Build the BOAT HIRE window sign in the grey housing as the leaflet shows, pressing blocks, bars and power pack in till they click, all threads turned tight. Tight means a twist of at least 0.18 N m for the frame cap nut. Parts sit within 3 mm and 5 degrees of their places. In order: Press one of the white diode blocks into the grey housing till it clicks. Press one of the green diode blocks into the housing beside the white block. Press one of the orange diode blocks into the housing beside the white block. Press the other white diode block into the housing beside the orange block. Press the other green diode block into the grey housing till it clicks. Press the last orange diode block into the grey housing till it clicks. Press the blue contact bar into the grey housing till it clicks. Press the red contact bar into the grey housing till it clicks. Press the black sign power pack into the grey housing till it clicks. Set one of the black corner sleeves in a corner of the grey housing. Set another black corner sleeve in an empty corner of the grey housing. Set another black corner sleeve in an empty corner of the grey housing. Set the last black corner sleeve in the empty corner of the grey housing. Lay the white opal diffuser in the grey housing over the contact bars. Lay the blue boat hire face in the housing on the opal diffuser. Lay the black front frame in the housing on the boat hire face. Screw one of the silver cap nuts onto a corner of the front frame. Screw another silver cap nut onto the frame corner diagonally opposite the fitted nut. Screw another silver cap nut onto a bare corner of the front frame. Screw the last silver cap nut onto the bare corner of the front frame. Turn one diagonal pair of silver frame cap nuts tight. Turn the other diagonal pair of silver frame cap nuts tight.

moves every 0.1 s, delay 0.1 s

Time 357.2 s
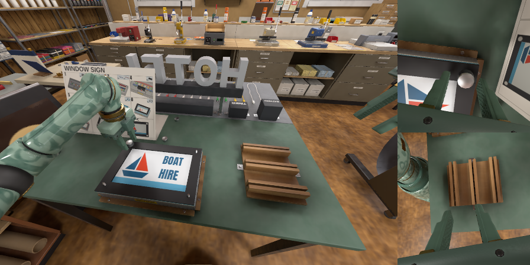C544 R591547305456590500500500600036e637532245 L437595333500600500522500597046e394570282 E500544

L517489475500464499500
L521495469500457499500
L523499466500455499500
L523500469500454499500
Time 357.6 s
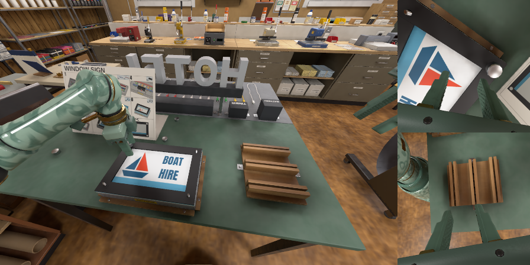C544 R591547305456590500500500600036e637532245 L445591322499600500470500595046e388560282 E500544

L523500474500455498500
L521499485500455498500
L518499495500455499500
L515500504500455499500
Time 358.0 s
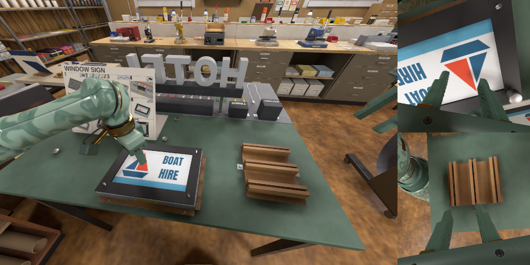C544 R591547305456590500500500600036e637532245 L453591313500600500416500555046e388553283 E500544

L513500512500455499500
L510500519500455499500
L508499525500456500500
L507499532500455500500
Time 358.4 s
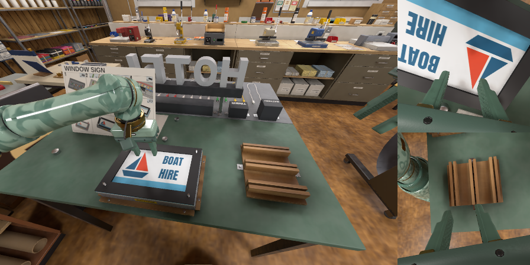C544 R591547305456590500500500600036e637532245 L459591319500600500401500490046e392547288 E500544

L506500537501455500500e518496513
L505500540501456500500
L505500541500456499500
L505501541501455500500
